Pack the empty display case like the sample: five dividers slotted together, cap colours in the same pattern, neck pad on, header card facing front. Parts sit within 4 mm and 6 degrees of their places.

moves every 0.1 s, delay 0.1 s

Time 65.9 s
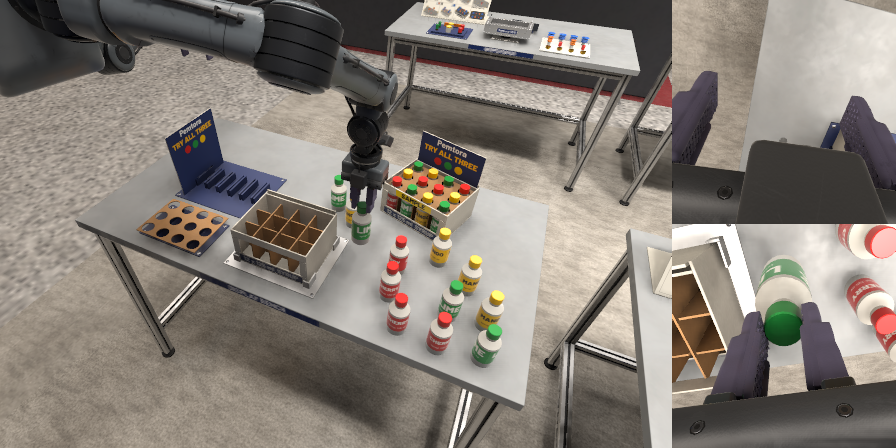C544 R515655431501600500589500454027e483546376 L383640619505600505591498458094e347609538

R500487500
R500496500
hold
hold
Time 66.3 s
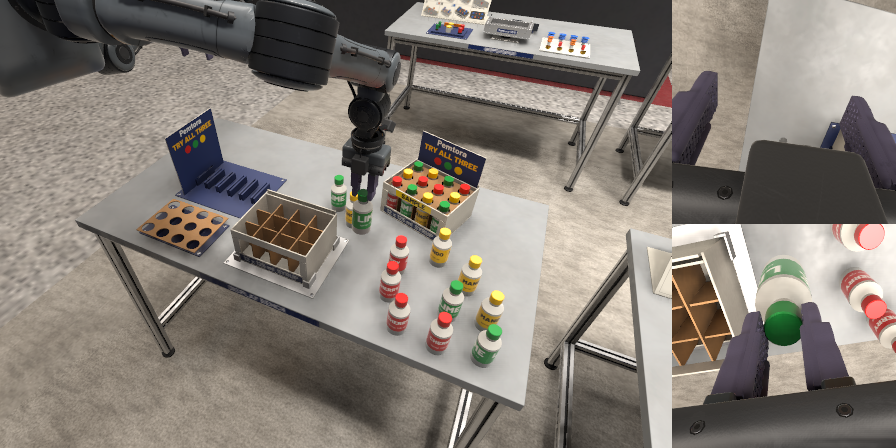C544 R515650431500600500589500454027e483546375 L383640619505600505591498458094e347609538

hold
B498492500
B494479501
B489465502
B486454503
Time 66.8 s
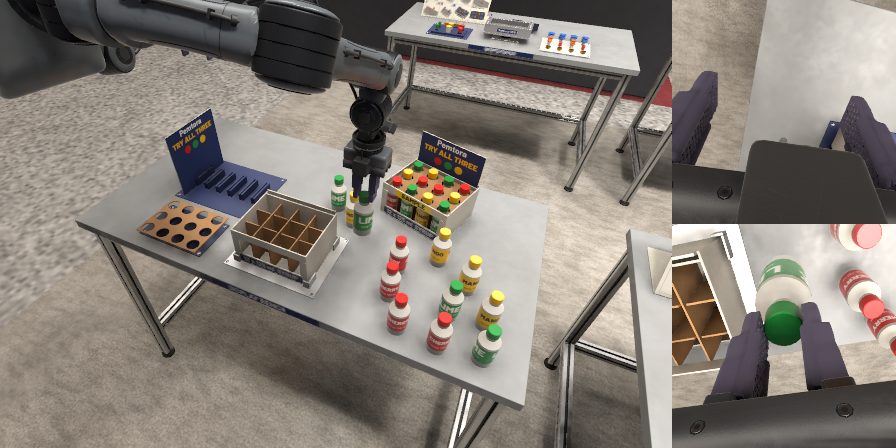C544 R518650427500600500589500454027e487546368 L385640614504600505591498459094e351609531

B485447504
B484445504
B484448503
B487455503
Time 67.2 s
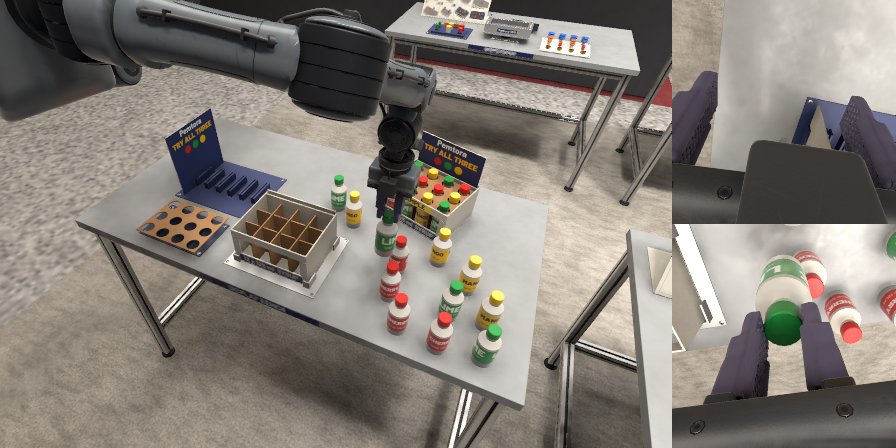C544 R530650407500600500589500455027e500546348 L396640593505600505591498460094e362609509

B490466502
B494480502
R499500502
hold
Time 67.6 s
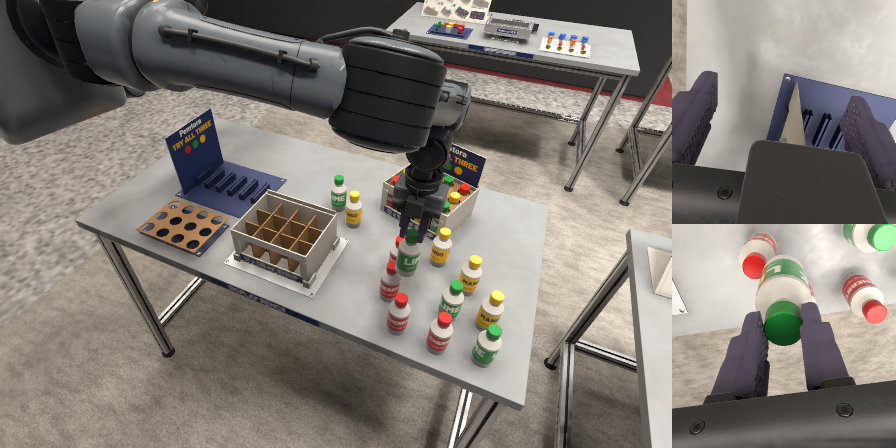C544 R538650396500600500590500456027e506546340 L402641581504600505592498460094e367609500

hold
hold
hold
hold
